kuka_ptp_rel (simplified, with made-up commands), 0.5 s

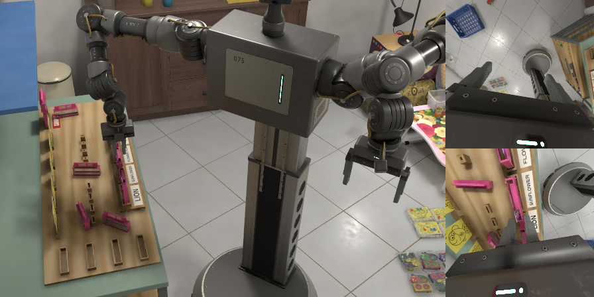R joints 73 90 -119 129 -52 -28 75, 218 -490 169, 1 -2 -100, -71 71 -2, 20. L joints -14 138 21 115 -67 42 139, 409 433 572, 0 0 -100, 0 -100 0, 110. Torso joints 925. Base. Camera 1414 578 1439, -69 -37 -62, -49 87 2

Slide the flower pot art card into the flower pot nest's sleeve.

R: PTP_REL {A1 -0.20, A2 0.57, A3 -0.18, A4 -0.09, A5 0.66, A6 0.03, A7 -0.90}
L: PTP_REL {A1 0.42, A2 0.00, A3 0.22, A4 0.58, A5 -0.07, A6 0.04, A7 0.51}
SET_base({forward -5.8, left 0.2, turn_left -2.53})
